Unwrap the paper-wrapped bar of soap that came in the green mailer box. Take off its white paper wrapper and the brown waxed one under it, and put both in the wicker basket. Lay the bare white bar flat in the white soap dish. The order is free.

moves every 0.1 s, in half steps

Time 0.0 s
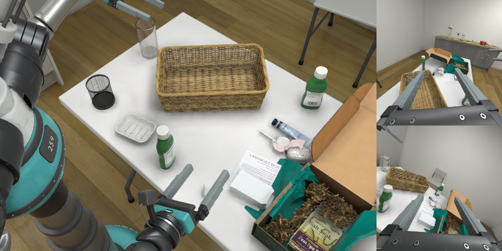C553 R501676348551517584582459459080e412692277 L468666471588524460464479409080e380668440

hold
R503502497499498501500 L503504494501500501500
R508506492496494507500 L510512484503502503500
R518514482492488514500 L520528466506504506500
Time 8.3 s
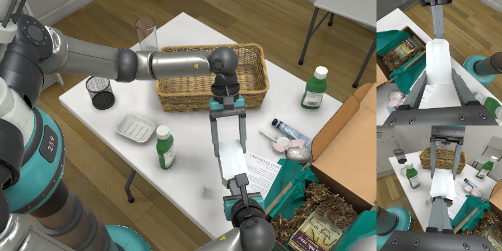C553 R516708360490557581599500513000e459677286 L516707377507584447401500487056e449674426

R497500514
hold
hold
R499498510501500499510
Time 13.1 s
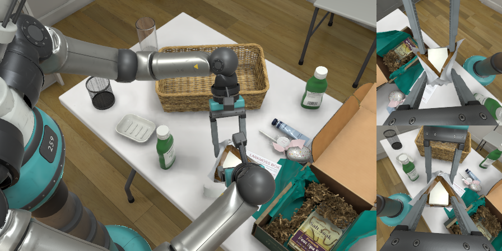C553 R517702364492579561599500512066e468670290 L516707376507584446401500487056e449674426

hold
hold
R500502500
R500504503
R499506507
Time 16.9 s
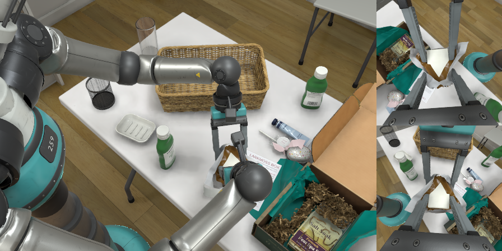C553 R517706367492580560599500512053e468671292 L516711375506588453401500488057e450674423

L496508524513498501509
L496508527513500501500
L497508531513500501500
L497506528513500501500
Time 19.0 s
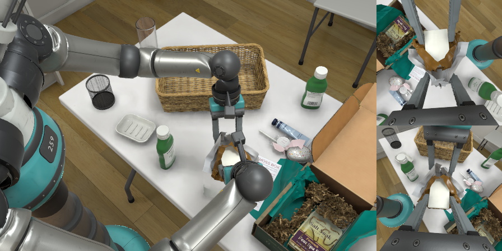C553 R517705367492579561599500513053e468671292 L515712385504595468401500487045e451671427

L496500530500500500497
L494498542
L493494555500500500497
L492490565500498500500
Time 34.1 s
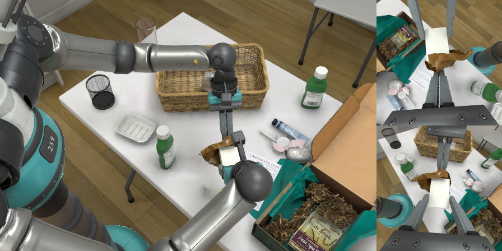C553 R517705367492579561599500513053e467671293 L515712389506588453401501488002e446671432

L490482569
L490472578e487480530
L493468581500496500500
L492470579500490500500
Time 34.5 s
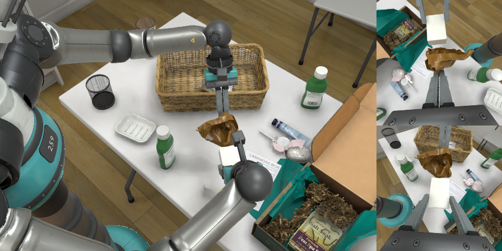C553 R517705367492579561599500513053e467671293 L513707405507588453401501487002e443667439

L492476571500482500500
L494484562500474500500
L497490554499466499500
L499492552499462499500
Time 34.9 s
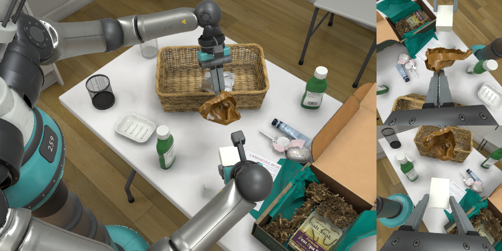C553 R517705367492579561599500513053e467671293 L512703419516588455405501469002e436663445

L497494554499462499500
L497494554497462497500e462500516
L496494552497462497500e463502511
L496494552499462499500
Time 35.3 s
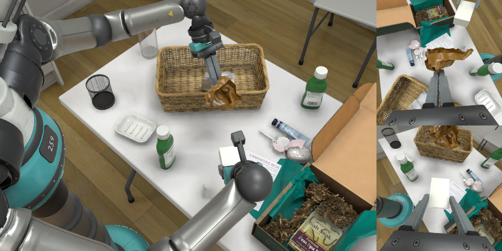C553 R517705367492579561599500513053e467671293 L511702431529587460418501443002e428663449

L497494554499462499500
L497494554499462499500
L497494554499462499500
L497494554499462496500
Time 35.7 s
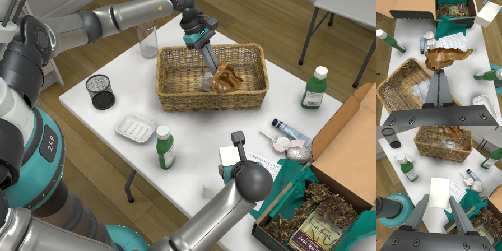C553 R517705367492579561599500513053e467671293 L511700443540586469437501422002e421662451

L496494555499464496500
L496494555499464499500e479504501
L496494555499462499500
L494496554499462499500
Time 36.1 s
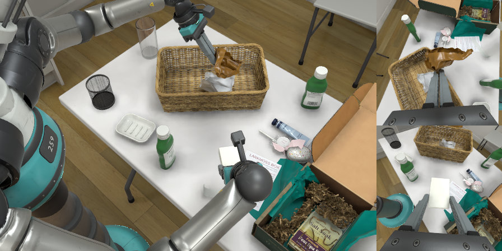C553 R517706367492579561599500513053e467671293 L510699455549585480461501408002e416662452

L493504552499466499500
L493516550499470499500
L492538540499476499500
L489556531500484500500
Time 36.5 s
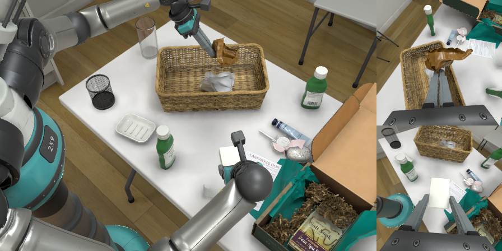C553 R517705367492579561599500513053e467671293 L508703465554584491482500402002e412664451

L486576525500492500500
L486588520
L484596516e496534473
L483596514e503534472
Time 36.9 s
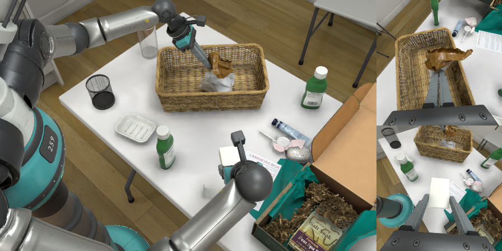C553 R517705367492579561599500513053e467671293 L505721470554584492486500401002e411670447

L484592513
L486584514
L490564510
L494540506500498500540
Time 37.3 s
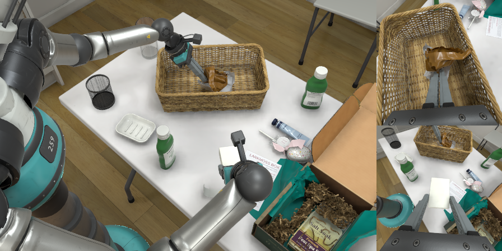C553 R517705367492579561599500513053e468671293 L502739472554584492486500401002e413674442

L497518503500498500540
L499506501500500500540
L500500500500500500540
L500498500500500500540
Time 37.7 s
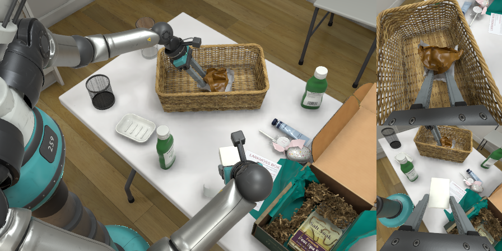C553 R517705367492579561599500513053e468671293 L501741472554584492486500401033e414675442

L500498500500500500534
hold
hold
hold
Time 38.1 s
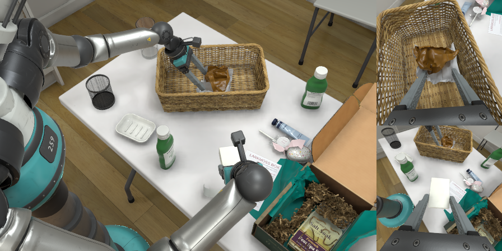C553 R517705367492579561599500513053e467671293 L501741472554584492486500401067e414675442

hold
hold
hold
hold
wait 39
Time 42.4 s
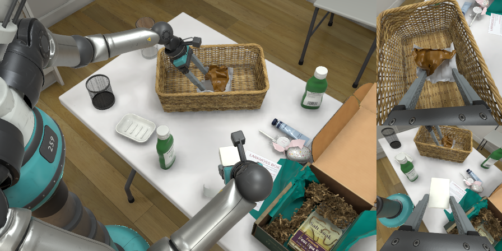C553 R517705367492579561599500513053e467671293 L501741472554584492486500401067e414675442

L500488500
L499472501
L499446501
L500424503500500500503e479480518
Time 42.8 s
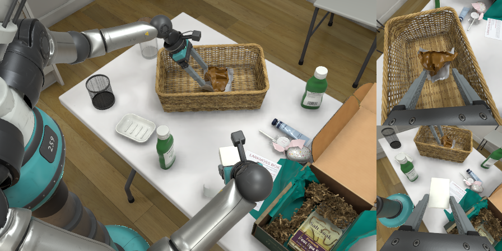C553 R517705367492579561599500513053e468671293 L501733473554584493487500401067e411673444

L500404503e480474523
L500394503
L500392500
L501398496500502500500
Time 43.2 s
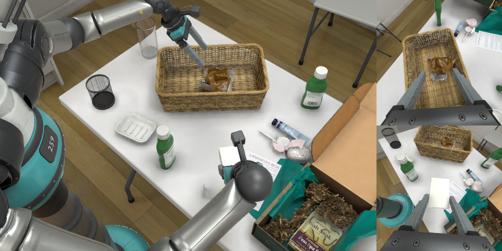C553 R517705367492579561599500513053e468671293 L501710473554584493487500401070e408666449

L504412484500508500500
L506430469500514500503
L508456449500522500500e508490506
L511478432500530500500
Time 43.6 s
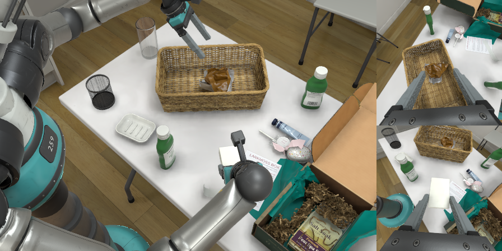C553 R517705367492579561599500513053e468671293 L503697465553584486474500403073e408661453

L514492421500534500500
L515496417499536499500
L514500412497536500500
L514500412497536500500
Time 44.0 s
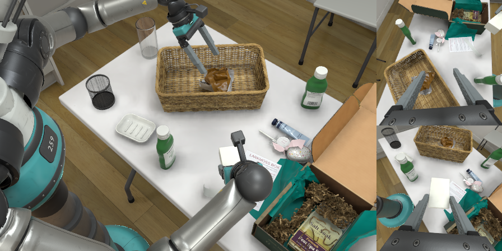C553 R517705367492579561599500513053e467671293 L506697446547584472450500414073e412660453

L513500414500538500500e533508493
L514500415500538500500
L514498415499536499500
L514498415499536499500
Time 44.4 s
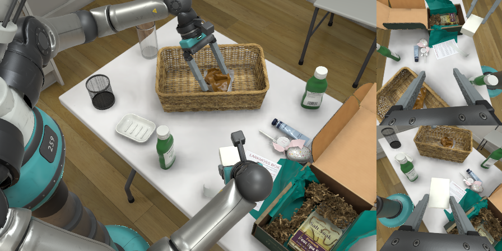C553 R517705367492579561599500513053e467671293 L509696428538583460428500431073e419662451

L511500415500536500500
L511500415500536500500
L513500417497536500500
L513498417497536500500e557518466
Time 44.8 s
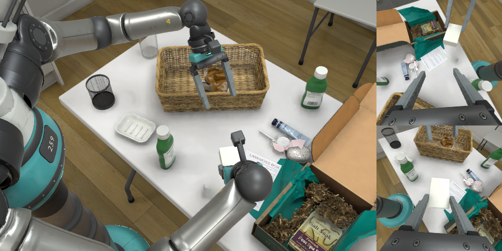C553 R517705367492579561599500513053e467671293 L512696410526583451412500453073e430664447

L513498417500536500500
L511500418500536500500
L511500421499536499500
L510500425499532499500
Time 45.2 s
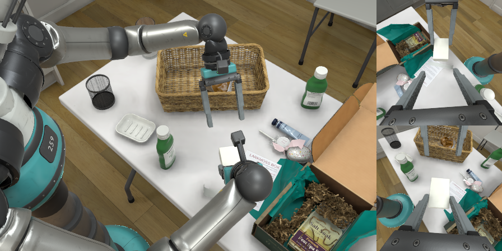C553 R517705367492579561599500513053e467671293 L514696392512583445402500478073e442666439

L508498441500524500500
L506498463500516500500
L501500484500508500500
hold
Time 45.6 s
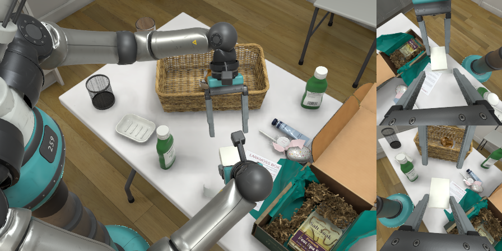C553 R517705367492579561599500513053e467671293 L515696385506583445401500488073e449666434

hold
hold
L503506492
L503514480
L503524469
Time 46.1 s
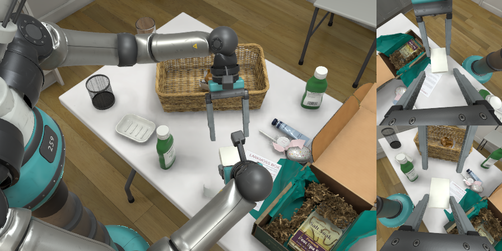C553 R517705367492579561599500513053e467671293 L516698382507583445401500488073e449667433

L503532466
L504534467
L501532473
L501524482
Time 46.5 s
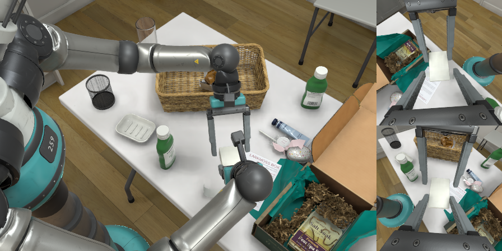C553 R517705367492579561599500513053e467671293 L516705376506583445401500488073e450670430

L501518487
hold
hold
hold
L500500500500500500460
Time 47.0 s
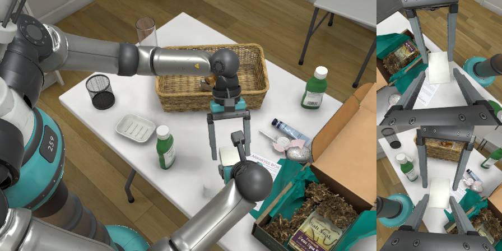C553 R517705367492579561599500513053e467671293 L516707374507583445401500488073e450671428

L500500500500500500460
L500500500500500500460
L500500500500500500460
L500500500500500500460
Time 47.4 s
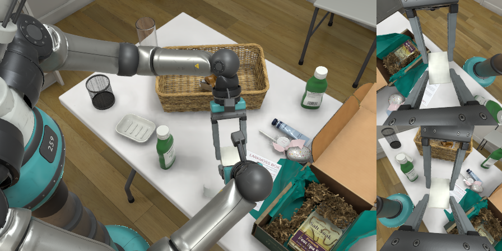C553 R517705367492579561599500513053e467671293 L516707374507583445401500488053e450671428

L500500500500500500490
L500500500500500500490
L500500500500500500490
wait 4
R500498500500500500515
hold
hold
L500498500
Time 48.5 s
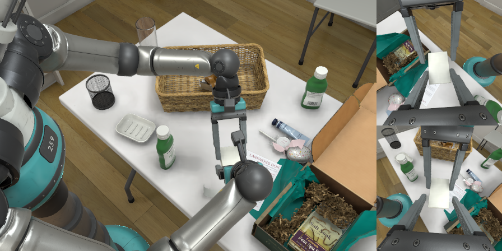C553 R517705367492579561599500513068e468671293 L516707374506583445401500488053e450671428

R500498494
R501492487
R503482477
R506472466
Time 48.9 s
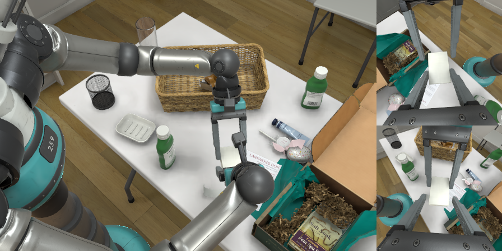C553 R517703365492579561599500513068e468671291 L516707374506583445401500488053e450671428

R506466455 L497498506500498500500e493506499
R507464448 L492498517500494500500
R507468436500500500507 L480498534499490499500
R508474421 L470496558499484499500
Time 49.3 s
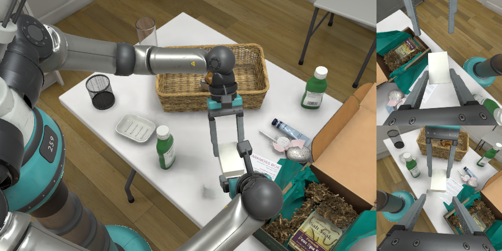C553 R519696353492579561599500513070e468668283 L514707378509583445401500484053e446672431

R508480415500500500509 L459494578500478500500
R508482421e493490462 L453492592499474501500
R507486439 L451490595499474501500
R506492460 L449492596500474500500e411474552
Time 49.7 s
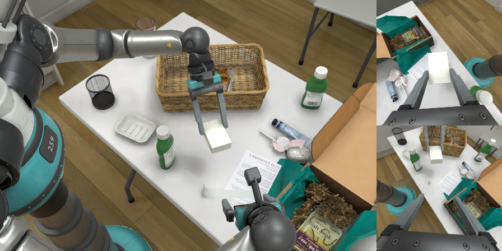C553 R521692337492579561599500512079e466666274 L505705397519583447406500466053e429669444

R503496477 L446494593500472500500e407472545
L441498588500472500500e404468537
L435502579501474501500e402470524
L429504571501476501500e401480509
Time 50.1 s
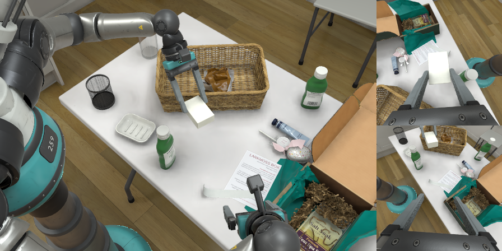C553 R521691334492579561599500513079e466665273 L492704416530583453415501448053e408662452

L424510562499476501500e398498489
L417514555499476501500
L408518547500476500500
L401520540500476500500
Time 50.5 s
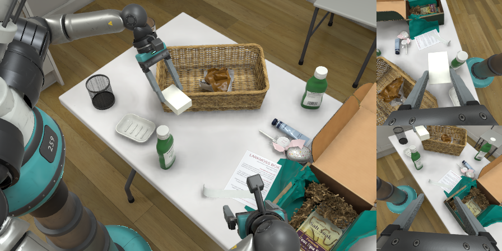C553 R521691334492579561599500513079e466665273 L475707428538583458425501433053e385663446

L397522535500476503500
L397524535500476503500
L402528533500478500500e418510412
L411532527500480500500e439524405
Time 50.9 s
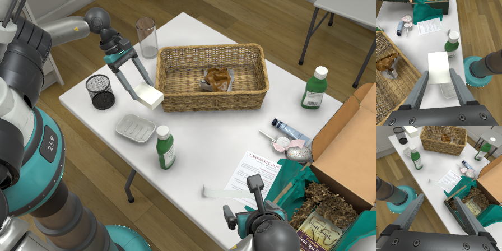C553 R521691334492579561599500513079e466665273 L453711436544583466438501421053e364664430

L421540520500482500500e462532405
L434550513499486501500e474526421
L445558507499488501500
L456564501500492500500
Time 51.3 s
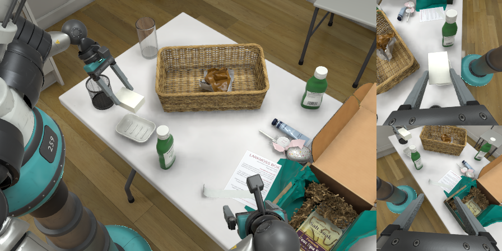C553 R521691334492579561599500513079e466665273 L438722439548583471448500415053e358669413

L462568499500494500500
L465568496500494500500
L472558497500494500500
L480540497
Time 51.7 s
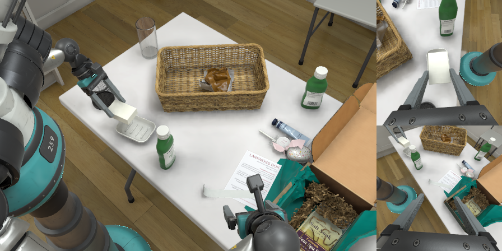C553 R521691334492579561599500513079e466665273 L430736439549583473452500412053e357671406

L489522500
L494510500
hold
hold
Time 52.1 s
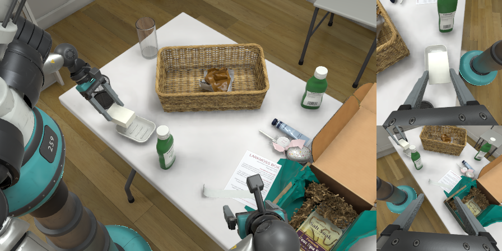C553 R521691334492579561599500513079e466665273 L429739438549583473452500412053e357671405

L500498500500498500500
hold
L500498500500500500500
L504502499
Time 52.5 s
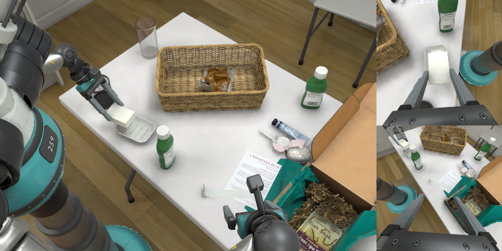C553 R521691334492579561599500513079e466665273 L429739438549583474453500412053e357671405

L511506497
L520512494
L528518491
L534522491e525524497
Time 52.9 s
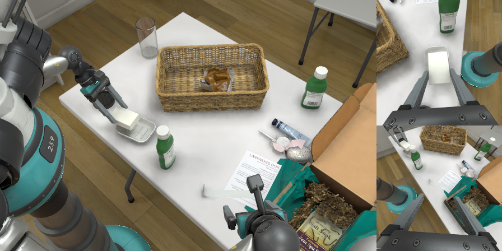C553 R521691334492579561599500513079e466665273 L433741437549583474452500412053e359673406

L538524490e527526496
L531524491500500497500
L523524494
L513522496
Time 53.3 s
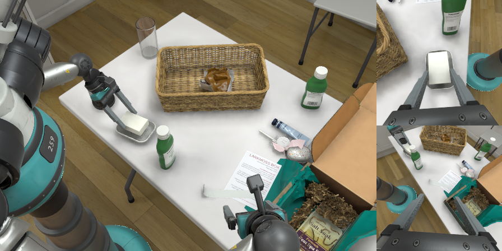C553 R521691334492579561599500513079e466665273 L439747436550582473452501412053e364678405

L506522497
L500518500
L500514500
L500508500
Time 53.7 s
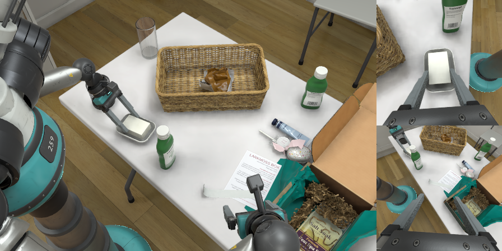C553 R521691334492579561599500513079e466665273 L440751435550582473452501412053e366679405

hold
hold
L500504500500498500510
L500504500500498500506
